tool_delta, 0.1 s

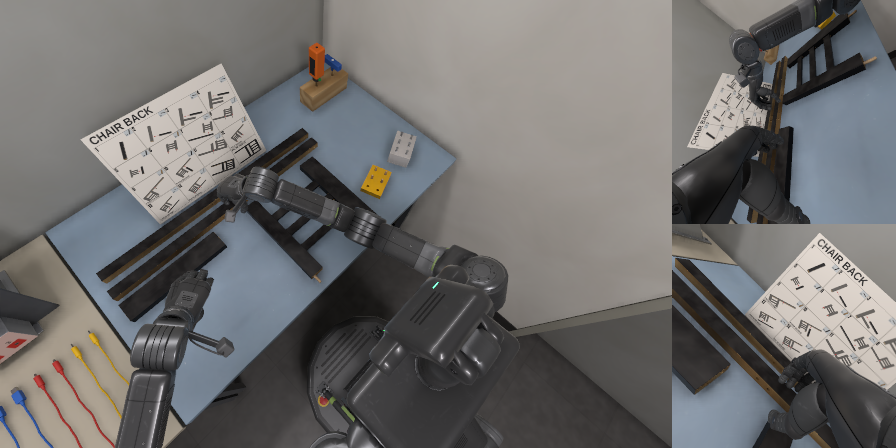R -245 860 458, -6 100 1, -85 -6 52, 40, tips 15 19 125, 21 74 126, 4 75 125, -12 75 122, -28 77 109. L -269 778 150, -25 97 5, -17 0 -98, 96, tips 15 13 123, 21 -105 124, 4 -106 126, -12 -107 121, -28 -103 103. Base. Camera 930, 6 90 43, 100 -7 0

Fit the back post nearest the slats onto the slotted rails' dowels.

R499503500501500502499t500500500i500500500m500500500r500500500l500500500 L500500500500500500500t500500500i500500500m500500500r500500500l500498500 B500500500
